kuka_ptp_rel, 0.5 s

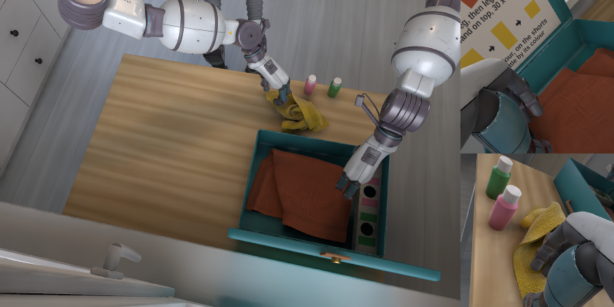R joints 122 20 -119 120 36 -50 79, 556 140 792, 1 -1 -100, 69 72 0, 35, tips 21 30 153, 30 86 154, 5 86 154. L joints 119 51 -100 77 97 -43 -9, 905 327 906, 1 0 -100, -85 53 -1, 39, tips 21 -28 153, 30 -88 154, 6 -88 154. Torso joints 409. Camera 1217 38 1873, -37 -4 -93, 0 100 -4

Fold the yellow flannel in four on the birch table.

R: PTP_REL {A1 -0.26, A2 -0.16, A3 -0.24, A4 -0.33, A5 -0.40, A6 0.18, A7 0.19}
R: GRIP(35.9)
R: SET_middle({middle_x 1.1, middle_y 1.7, middle_z 1.0})
L: PTP_REL {A1 0.03, A2 -0.04, A3 0.02, A4 -0.06, A5 0.02, A6 -0.04, A7 -0.03}
L: GRIP(38.7)
